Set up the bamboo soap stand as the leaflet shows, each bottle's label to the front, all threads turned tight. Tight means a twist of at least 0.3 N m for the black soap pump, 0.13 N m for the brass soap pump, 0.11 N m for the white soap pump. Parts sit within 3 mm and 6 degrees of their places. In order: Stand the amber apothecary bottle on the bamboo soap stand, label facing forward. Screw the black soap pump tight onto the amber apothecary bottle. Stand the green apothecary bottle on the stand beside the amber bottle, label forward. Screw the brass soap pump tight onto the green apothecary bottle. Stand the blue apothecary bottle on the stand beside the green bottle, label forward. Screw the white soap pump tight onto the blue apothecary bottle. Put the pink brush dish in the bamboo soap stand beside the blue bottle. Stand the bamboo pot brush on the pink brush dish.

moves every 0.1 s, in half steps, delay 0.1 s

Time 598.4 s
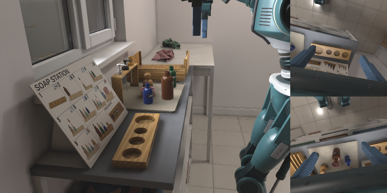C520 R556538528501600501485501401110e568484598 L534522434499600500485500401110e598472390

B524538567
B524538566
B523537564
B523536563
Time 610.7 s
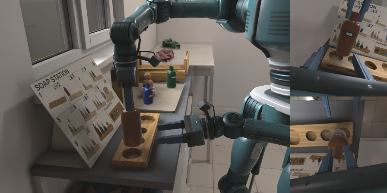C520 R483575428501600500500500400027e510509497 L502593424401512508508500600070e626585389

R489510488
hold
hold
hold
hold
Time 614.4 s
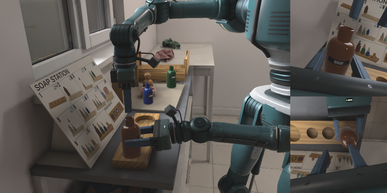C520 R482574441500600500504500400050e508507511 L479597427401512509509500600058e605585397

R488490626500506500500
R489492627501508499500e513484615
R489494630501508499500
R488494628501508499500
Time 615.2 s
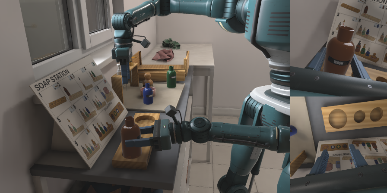C520 R477570497500600500493500400053e520505558 L479597427401512509509500600058e605585397

R488492628500508500500
R488492626501506501500
R488492626503506500500
R488492626501508499500
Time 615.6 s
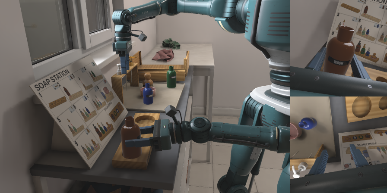C520 R474568525500600500488500401056e532506573 L479597427401512509509500600058e605585397

R488492628501508499500
R488492628501508499500
R489492627501508501500
R489492624501508501503
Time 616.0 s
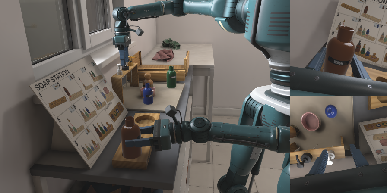C520 R471566554500600499482499402056e542508581 L479597427401512509509500600058e605585397

R488494620501508499500
R489496610501508499500
R493504579
R495510547503502500500e501496499
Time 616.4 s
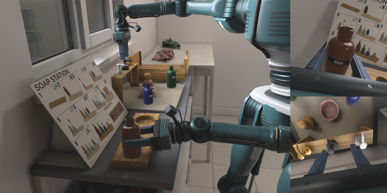C520 R469566577500600499477499403059e544509583 L479597427401512509509500600058e605585397

R497508520e500494497
hold
hold
hold
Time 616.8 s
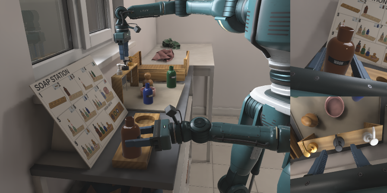C520 R469567579500600500477500403059e544509583 L479597427401512509509500600058e605585397

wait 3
R500502497
hold
R500500500
hold
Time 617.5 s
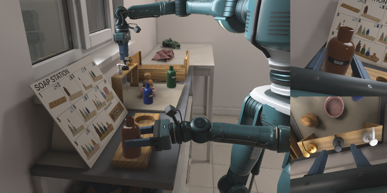C520 R469567579500600500477501403059e544509583 L479597427401512509509500600058e605585397

hold
R500508500
R499518501
R500534503
R500544503499500499495
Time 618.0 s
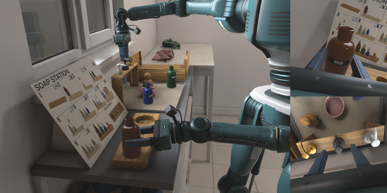C520 R469571579500600500477501403059e544509583 L479597427401512509509500600058e605585397

R499548501
R499544501500500500497
R500534500
R500522500
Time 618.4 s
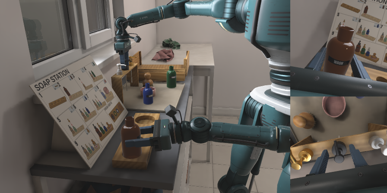C520 R469580579501600500477500403052e542511582 L479597427401512509509500600058e605585397

R500510500
hold
hold
R500500500500500500460
R500500500500500500460
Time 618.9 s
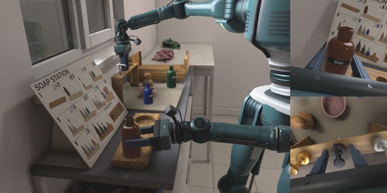C520 R469582579501600500477500403051e542511582 L479597427401512509509500600058e605585397

R500500500500500500460
R500500500500500500460
R500500500500500500490
R499500499500500500490
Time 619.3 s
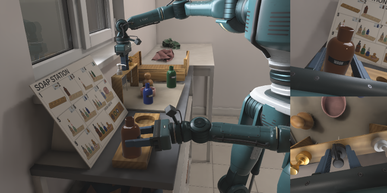C520 R469582579501600500477500403035e542511582 L479597427401512509509500600058e605585397

R499500499500500500490
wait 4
R500482500
R500460500
R500428500
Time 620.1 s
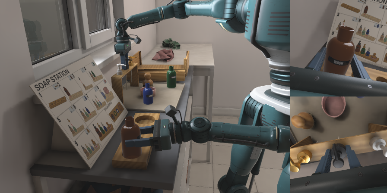C520 R469577579501600500477500403035e543510582 L479597427401512509509500600058e605585397

R499398499
R499380499
R502380493
R519408462500502500500
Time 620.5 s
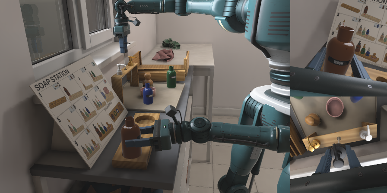C520 R469553579500600500477500403035e544507583 L479597427401512509509500600058e605585397

R537440426
R546470400
R547492385
R541502375e496492496
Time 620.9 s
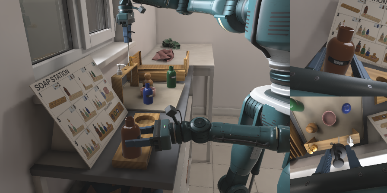C520 R479544559500600501476501403035e547507585 L479597427401512509509500600058e605585397

R529504372497502497500e476484484
R515502369e458478471
R507502369e450474462
R503502364
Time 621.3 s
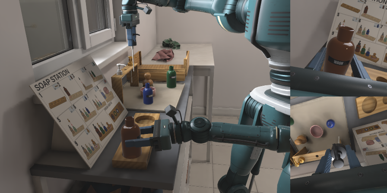C520 R483544531501600501475501403035e539502579 L479597427401512509509500600058e605585397

R501504368499500501500
R500504370499502501500
R500502367
R500500370
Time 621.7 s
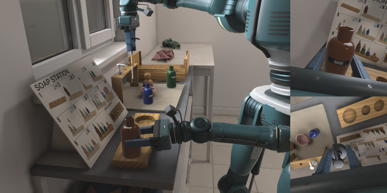C520 R483544502500600501474501403035e525497564 L479597427401512509509500600058e605585397

R501502371e448478411
R500502370e452478402
R500500370e459484397
R501500371e467492393
